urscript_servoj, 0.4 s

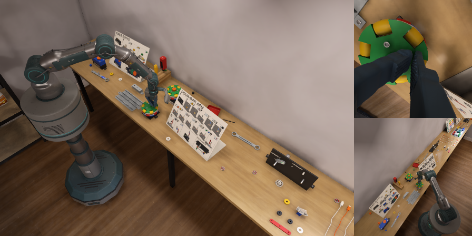R joints 86 71 74 2 36 113, 74 -636 906, 2 3 -100, -35 -94 -4, 4. Torso joints 426. Base. Camera -1184 -636 2235, 64 -8 -77, -15 -99 -1
servoj([1.5097, 1.2463, 1.2977, 0.0327, 0.6260, 1.9645])
rq_move(244)
set_torso([0.426])
set_base([0.000, 0.000, 0.0000])

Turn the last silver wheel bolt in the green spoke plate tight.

servoj([1.5335, 1.2087, 1.3986, 0.0447, 0.5612, 1.9308])
rq_move(235)
set_base([0.000, 0.000, 0.0004])
